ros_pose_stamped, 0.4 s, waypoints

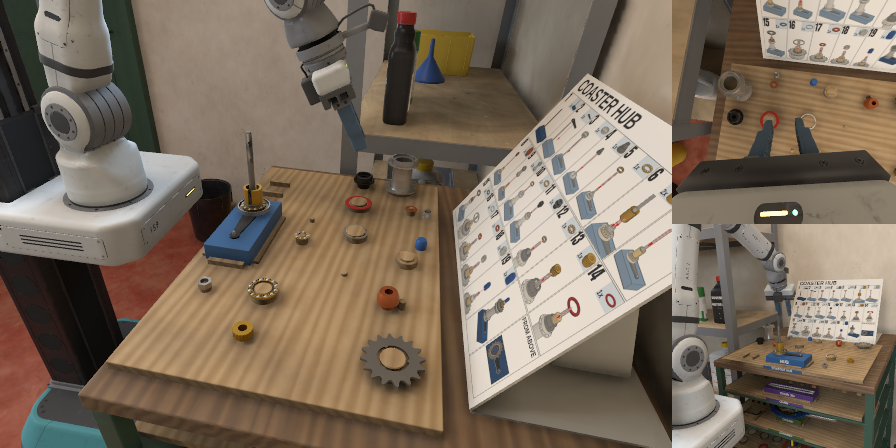R 563 -52 1020, 42 7 -91, 17 -99 0, 31. Camera 618 -668 1241, -11 84 -52, 99 16 4
pose: {position: {x: 0.5631, y: -0.0523, z: 1.0205}, orientation: {x: -0.972, y: -0.084, z: -0.217, w: 0.017}}
gripper: {position: 0.0308}

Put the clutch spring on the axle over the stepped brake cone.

pose: {position: {x: 0.6901, y: -0.0142, z: 0.9252}, orientation: {x: -0.955, y: -0.143, z: -0.256, w: 0.040}}
